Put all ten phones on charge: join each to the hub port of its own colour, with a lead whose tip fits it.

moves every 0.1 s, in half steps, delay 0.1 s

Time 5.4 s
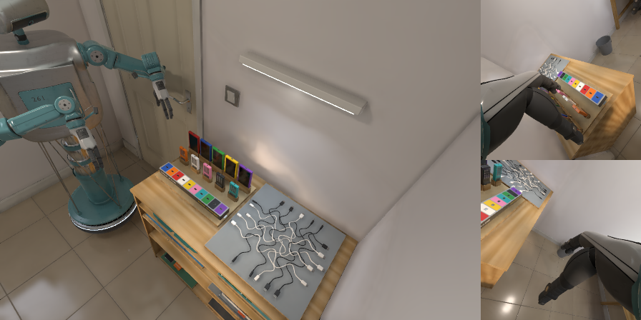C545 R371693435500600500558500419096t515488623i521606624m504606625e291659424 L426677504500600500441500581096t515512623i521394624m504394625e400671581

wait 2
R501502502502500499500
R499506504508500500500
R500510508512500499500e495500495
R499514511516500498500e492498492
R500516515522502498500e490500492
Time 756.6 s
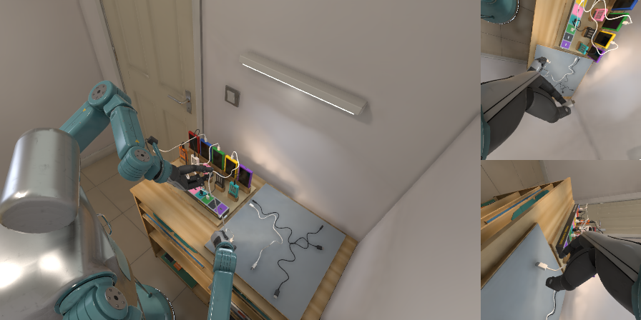C545 R512735371547578542434500575033t515514625i515579626m507543575e498700264 L492645381593500536497400507000t516464624i516443625m506455563e412613422

hold
hold
R500510506498502499500t500505500i500495500
R500522515496506498500
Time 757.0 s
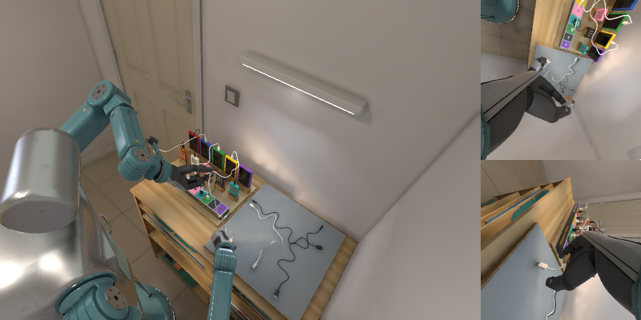C545 R512736371547578541434500575032t515514625i515579626m507543575e498700264 L492645381593500536497400507000t516464624i516443625m506455563e412613422

R503536525493508495500t500505500i500495500
R505544530492510494500t500505500i500494500
R509542530493510495500t500505500
R514532523t500501500i500499500
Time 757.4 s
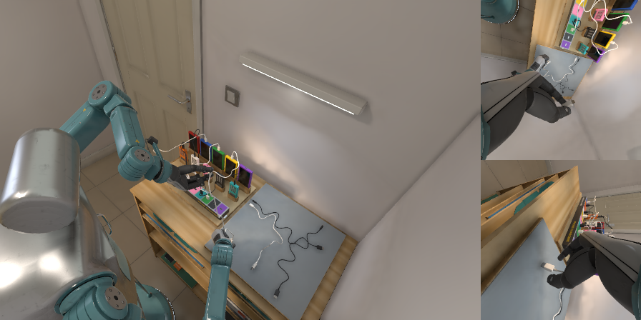C545 R513744376552578535439506579022t515520625i515572626m507543575e496705270 L492645381593500536497400507000t516464624i516443625m506455563e412613422

R512520514498502499500t501509498i501491498m500500499
R510510508t500502500i500499500
hold
hold
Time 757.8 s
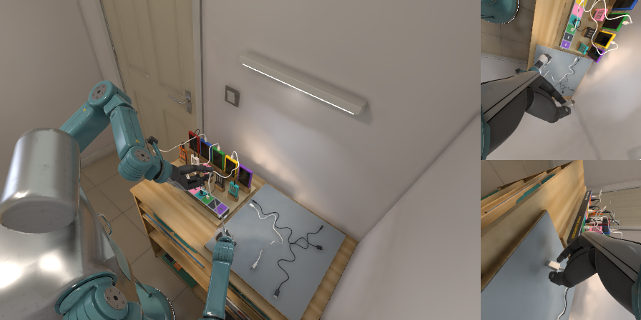C545 R516747379553578533441507580015t515525624i516567625m507543574e496707275 L492645381593500536497400507000t516464624i516443625m506455563e412613422

Rm500500501
hold
Rt500503500i500497500
Rt500506500i500494500
Rt500506500
Rt500506500i500494500
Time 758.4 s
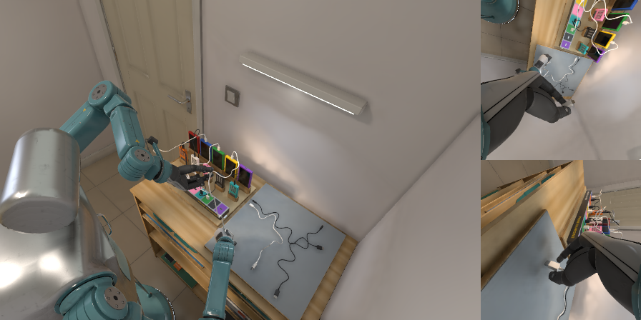C545 R516747379553578533440507580012t515527625i516566626m507543575e496707275 L492645381593500536497400507000t516464624i516443625m506455563e412613422

Rt500505500i500494500
Rt500505500i500494500
Rt500505500i501493500
Rt500504498i501495498m500500499
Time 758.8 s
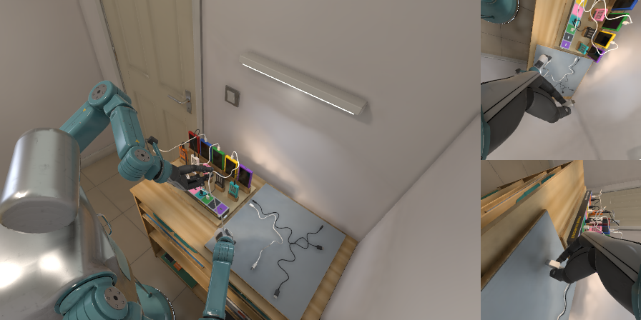C545 R516747379553578533440507580005t515532625i515560626m507543575e496707275 L492645381593500536497400507000t516464624i516443625m506455563e412613422

Rt500508497i501492497m500500497
Rt501512496i502489496
Rm500500497
Rm500500497
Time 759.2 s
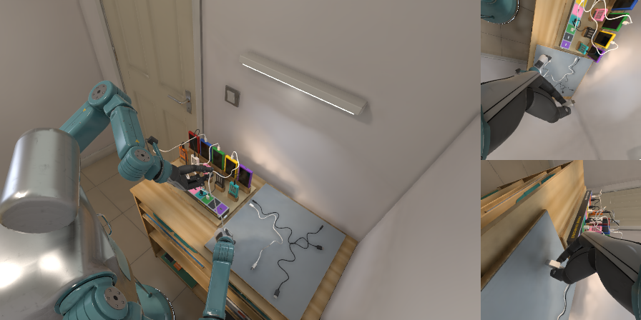C545 R516747379553578533440507580003t515533624i516559626m507544572e496707275 L492645381593500536497400507000t516464624i516443625m506455563e412613422

Ri501489496m500500497
Rm500500497
hold
Rm500500497
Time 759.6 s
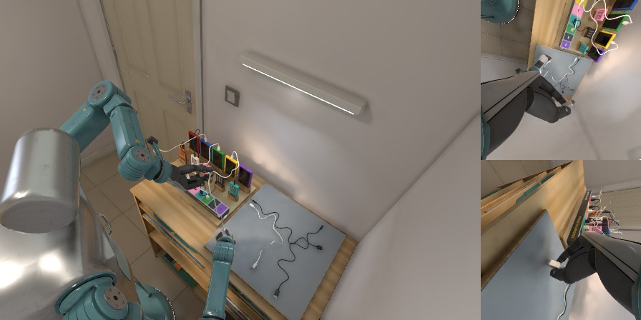C545 R516747379553578533440507580003t515533624i516559626m507544567e496707275 L492645381593500536497400507000t516464624i516443625m506455563e412613422

Rt501507498i501493498m500500498
Rt500502500i500498500m500500501
Rt500499500i500501500
Rt500499500i500501500
Rt500498500i500502500 Lt502476490
Rt500498500i500502500
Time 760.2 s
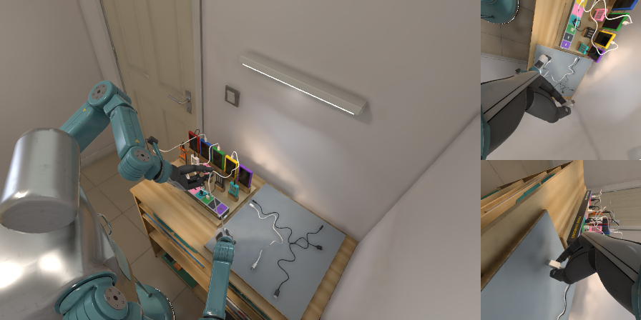C545 R516747379553578533440507580006t515531625i516560626m507544568e496707275 L492645381593500536497400507000t516464624i516443625m506455563e412613422

Rt500495499i499506499m500500502
Rt500497500m500499503
Rm500499503
Ri500501500m499500502
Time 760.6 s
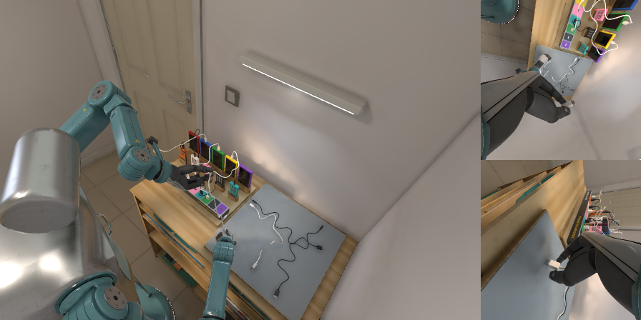C545 R516747379553578533440507580012t515527624i515565625m507544570e496707275 L492645381593500536497400507000t515464624i516443625m506455563e412613422

Rm499500502
R497500497m500500502
R495498496m500500502
hold
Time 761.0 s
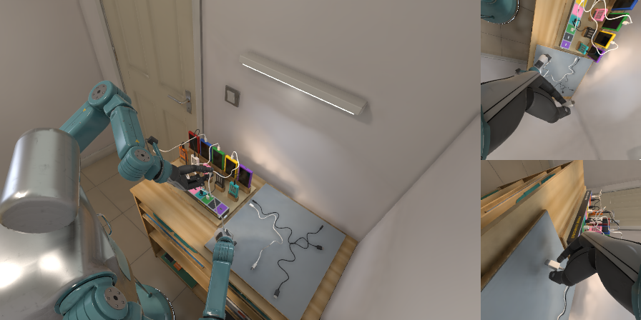C545 R516747379553578533440507580013t515527625i515567625m506543573e496707275 L492645381593500536497400507000t515464624i516443625m506455563e412613422

R501500498
hold
hold
Rt500505500i500497500
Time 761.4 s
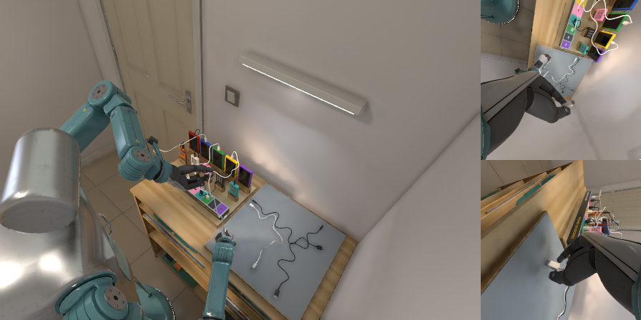C545 R515747378553578533440507580013t515527625i515567625m506543574e495707275 L492645381593500536497400507000t515464624i516443625m506455563e412613422

Rt500506499i500496500
Rt500506500i500496500
Rt500505500i500495500
Rt500504500i500495500
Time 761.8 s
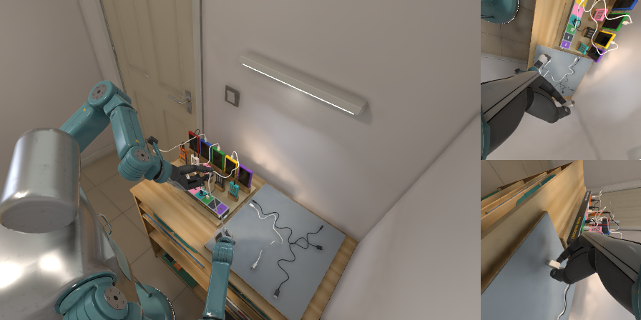C545 R515747378553578533440507580005t515533625i515563625m506543574e495707275 L492645381593500536497400507000t515464624i516443625m506455563e412613422

Rt500501500i500499500
Rt501505498i501496498m500500499
Rt501509497i501492497m500500497
Rt501511497i501490497
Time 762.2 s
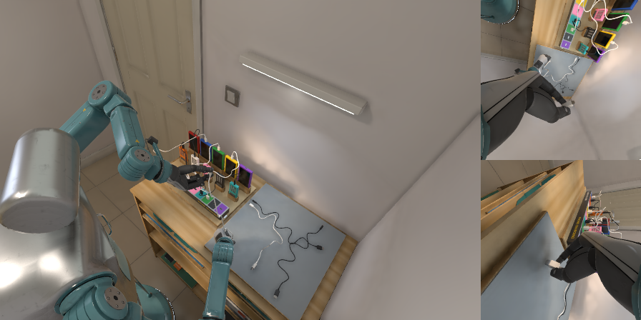C545 R515747378553578533440507580003t515534624i516561625m506543574e495707275 L492645381593500536497400507000t515464624i516443625m506455563e412613422

Rt501510497m500500497
Rm500500497
Rm500500497
Rm500500497
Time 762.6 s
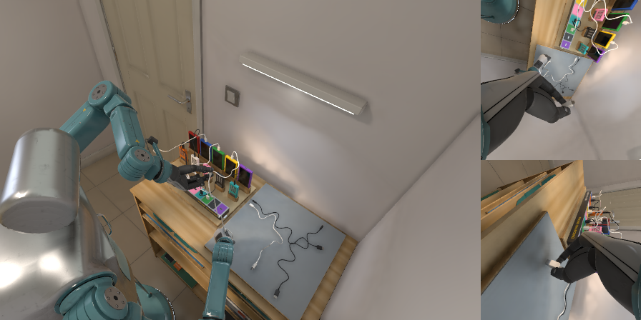C545 R515747378553578533440507580002t515535624i515561625m506544570e495707275 L492645381593500536497400507000t515464624i516443625m506455563e412613422

Rt501514495i502487495m500500497
R500494500503500497500t502522491i504479491m500500497
R497488501507500494500t503524490i505476490m500500497 Lt504476490
R497480503514498488500t503524490m500500497
R497472503518496484500m500501498
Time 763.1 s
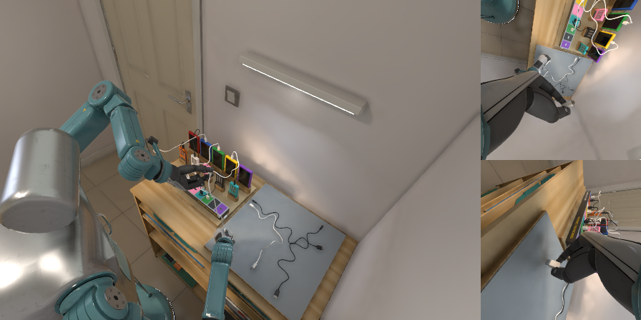C545 R515746379555576535441506580001t515535624i515560625m506544565e495707274 L492645381593500536497400507000t515464624i516443625m506455563e412613422

R497464503521496481500m500501498
R498458506525496478500
R502452505524494480500
R508446506520490482500
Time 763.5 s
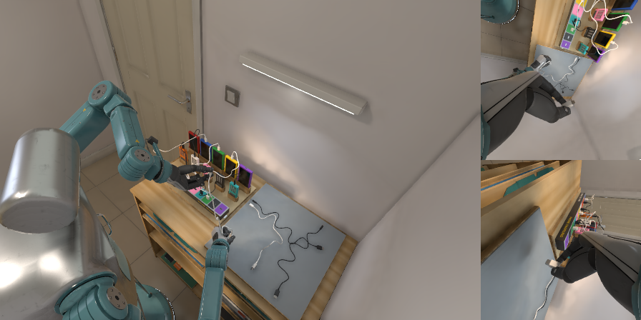C545 R515738380563562547439503579002t515536624i515560625m507545563e493708269 L492645381593500536497400507000t516464624i516443625m506455563e412613422

R518438508514488488500
R528428510507486494500
R538418512502482501500
R546416510497482503500e558424511
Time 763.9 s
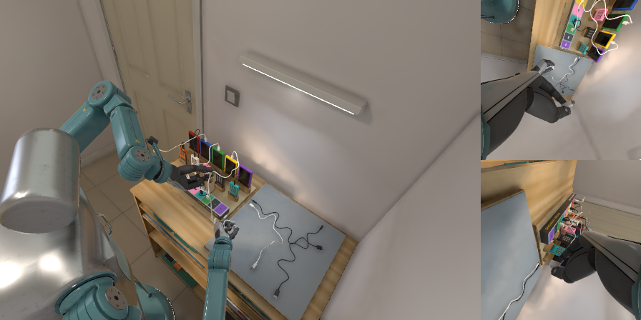C545 R519724382564550558433500574002t515536624i516560625m507545563e498701266 L492645381593500536497400507000t516464624i516443625m506455563e412613422

R544424508496484505500e543438516
R534438508496484505500
R522456505496488505500
R514474504
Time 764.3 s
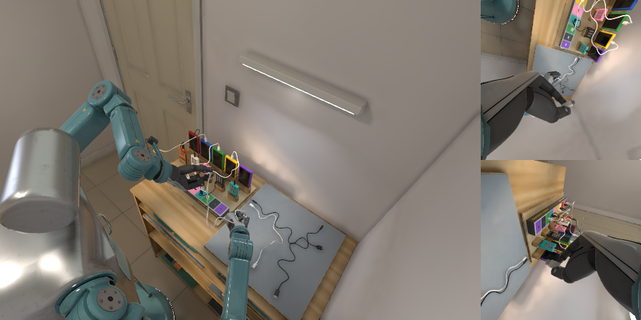C545 R527708384555553564424500565002t515536624i516560625m507545563e508688269 L492645381593500536497400507000t516464624i516443625m506455563e412613422

R506488502
hold
hold
hold
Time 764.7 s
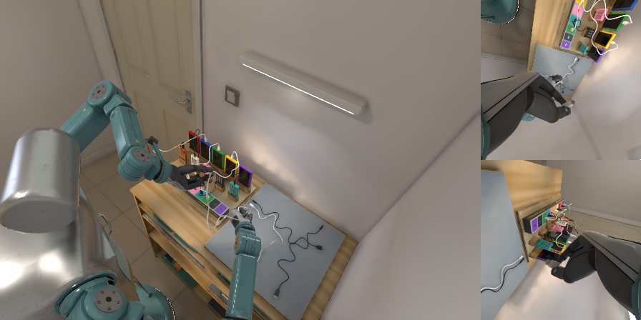C545 R529705385553555565423500563002t515536624i516560625m507545563e509686271 L492645381593500536497400507000t516464624i516443625m506455563e412613422

B502500500
B511501499
B523503498
B527503497
B519502498
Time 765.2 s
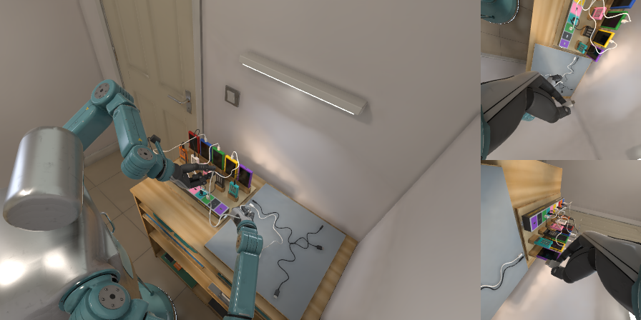C545 R532704387553554565423500564002t515536624i516560625m507545563e513686274 L495645384593500536497400506000t516464624i516443625m506455563e415613425

hold
hold
hold
hold
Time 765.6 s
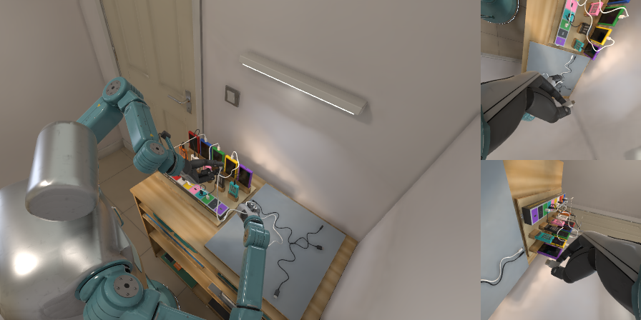C545 R536705390553555565423500564002t515536624i516560625m507545563e516686277 L499645387593500535497400507000t516464624i516443625m506455563e419613429

hold
hold
hold
hold
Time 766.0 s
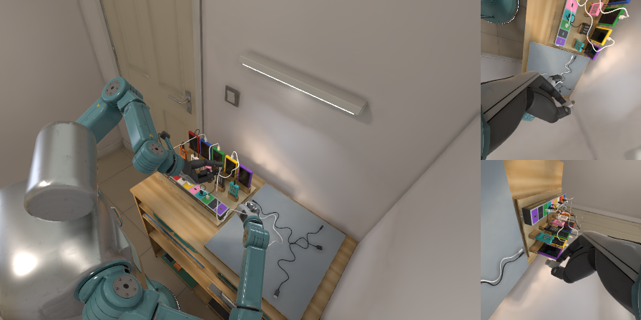C545 R536705391553555565423500564002t515536624i516560625m507545563e516686277 L499645388593500536497400507000t516464624i516443625m506455563e419613429

hold
hold
R496496505 L497502507496498498500
R490494513 L492504518493496497500
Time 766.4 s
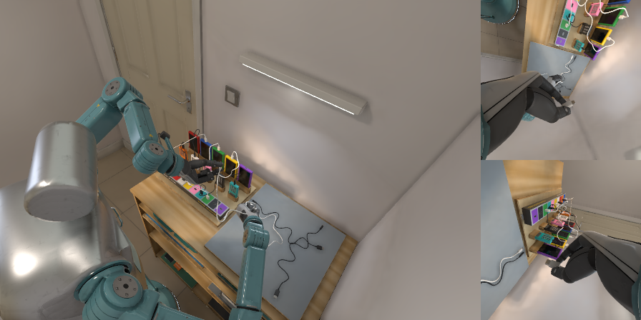C545 R536705391553555565423500564002t515536624i516560625m507545563e516686277 L499645388593500536497400507000t516464624i516443625m506455563e419613429

R483490525 L487510536486492497500
R477486536 L482514549483490495500
R469480548503500499500 L476518564475486492500
R464478556 L471522577471484490500
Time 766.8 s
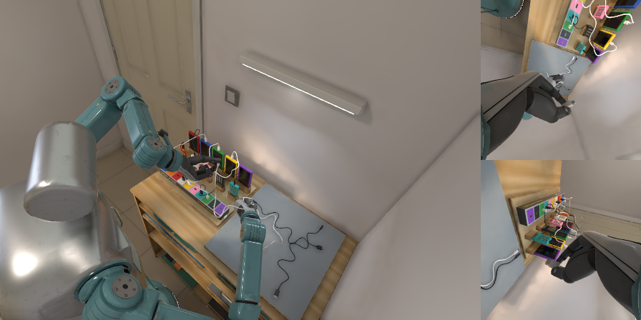C545 R532702397553554565423500564002t515536624i516560625m507545563e516687284 L496647396591501541493402517000t516464624i516443625m506455563e413618438

R460476559501500498500 L468524582470482490500
R460474559501500498500 L468522582468482489500
R460474559 L470522583468482489500
R459476559503500499500 L470522583469482492500
